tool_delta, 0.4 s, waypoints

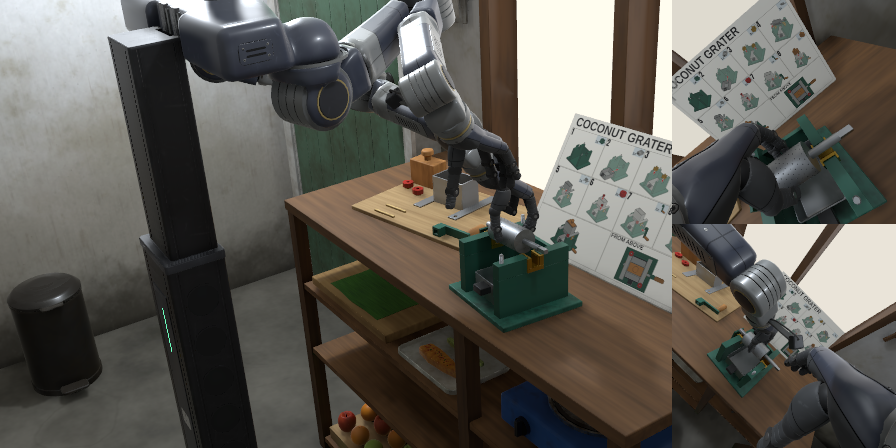R 175 562 1304, -1 100 0, 76 0 65, 96, tips 15 -12 123, 21 106 124, 4 106 125, -13 107 122, -28 104 102. L 264 726 1463, -8 99 -13, -92 -12 -38, 42, tips 15 -19 124, 23 -75 126, 7 -75 125, -10 -43 56, -22 -42 51. Base. Camera 870, -4 42 91, 99 10 0

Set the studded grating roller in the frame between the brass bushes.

R500500500 L502497518499490499485t502471492i499515497m499515495r500501500l500500500 B500500500
